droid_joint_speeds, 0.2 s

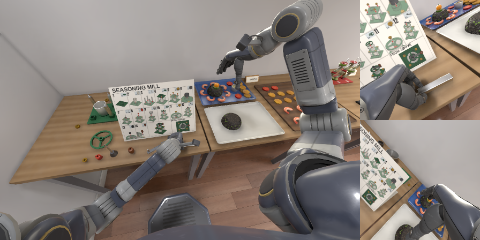R joints 55 83 -45 96 73 -100 16, 503 -279 341, 0 0 -100, 97 25 0, 96, tips 15 -12 123, 21 106 124, 4 106 125, -13 107 122, -28 104 102. L joints 11 18 -67 103 -7 -77 61, 399 -77 16, -2 -25 -97, -100 6 0, 6, tips 15 -31 124, 16 -60 126, 6 -44 74, -10 -40 66, -22 -39 60. Torso joints 627. Base. Camera 108 -14 621, 61 -10 -79, -17 -99 0

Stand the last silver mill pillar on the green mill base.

[0.00, 0.00, 0.00, 0.00, 0.00, 0.00, 0.00, 0.00, 0.000, 0.000, 0.000, 0.000, 0.000, 0.000, 0.000, 0.000, 0.000, 0.000, 0.000, 0.000, 0.000, 0.000, 0.000, 0.00, 0.00, 0.00, 0.00, 0.00, 0.00, 0.00, 0.97, 0.004, 0.005, 0.001, 0.000, -0.004, -0.004, 0.000, 0.000, 0.000, 0.000, 0.000, 0.000, 0.000, 0.000, 0.000, 0.000, 0.000, 0.000, 0.00]
